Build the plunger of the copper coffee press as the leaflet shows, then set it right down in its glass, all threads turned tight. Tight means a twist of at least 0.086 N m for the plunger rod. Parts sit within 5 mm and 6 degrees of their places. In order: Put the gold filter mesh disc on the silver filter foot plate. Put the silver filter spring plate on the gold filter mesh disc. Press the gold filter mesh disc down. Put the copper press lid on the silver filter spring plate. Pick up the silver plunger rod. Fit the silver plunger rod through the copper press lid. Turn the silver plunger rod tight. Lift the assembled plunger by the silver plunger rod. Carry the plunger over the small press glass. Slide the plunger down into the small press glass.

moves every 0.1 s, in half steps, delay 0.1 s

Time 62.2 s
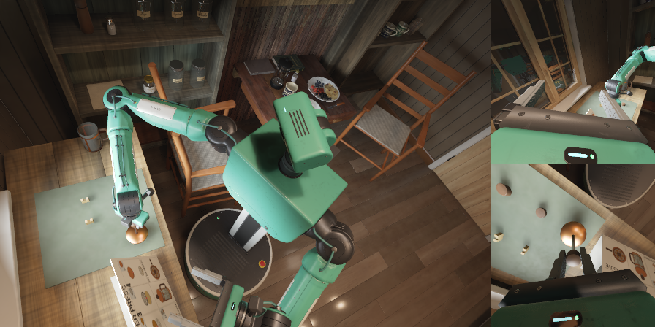C556 R455784341500600501583501444028e433709429 L503674269407507535535541585110e584758242

R506500498497594499500
R506500498499594498500
R504500499497592499500
R504500500497594499500
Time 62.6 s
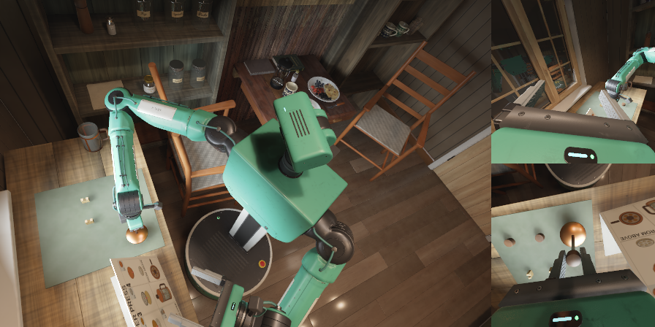C556 R455784341500600501526501403028e434712429 L503674269407507535535541585110e584758242

R504498500497594499500
R504500500497594499500
R504500500497594499500
R504500500499594498500
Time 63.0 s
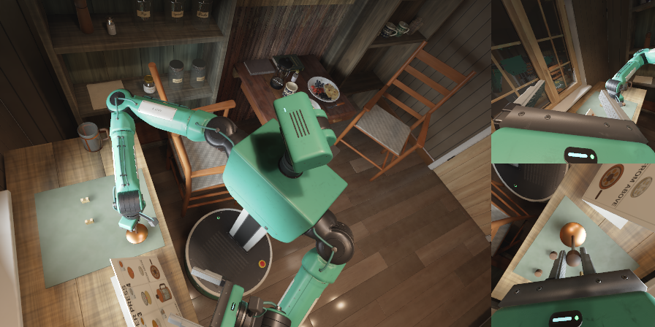C556 R455784341500600500456500410028e435714430 L503674269407507535535541585110e584758242

R503500501499572498500
R503500501499534498500
hold
hold
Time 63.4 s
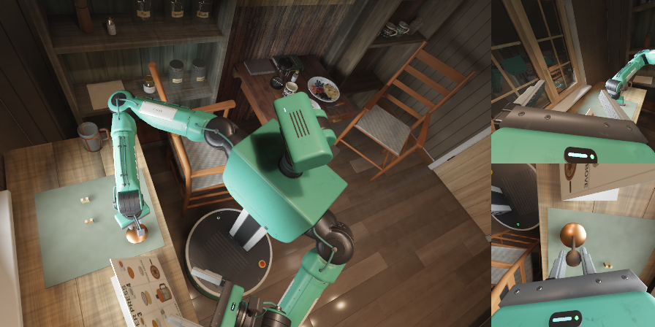C556 R455784341500600499423500436028e435715431 L503674269407507535535541585110e584758242

R503500501503456501513
R503500501503412503500e494492489
R503500501503398501500
R503498501503396501500
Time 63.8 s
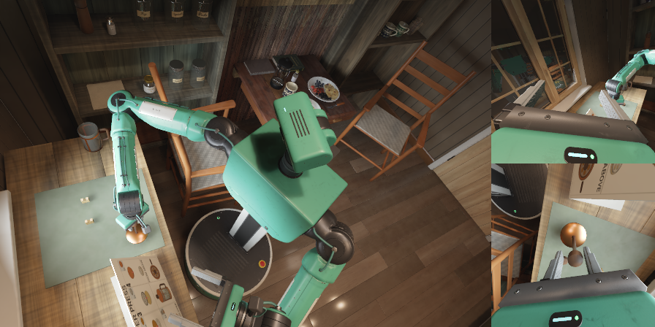C556 R455784341500600500456500410041e434714430 L503674269407507535535541585110e584758242

R503498501501396502500
R503498501501398502500
R503498501501398502500e495488493
R502498499501398502500
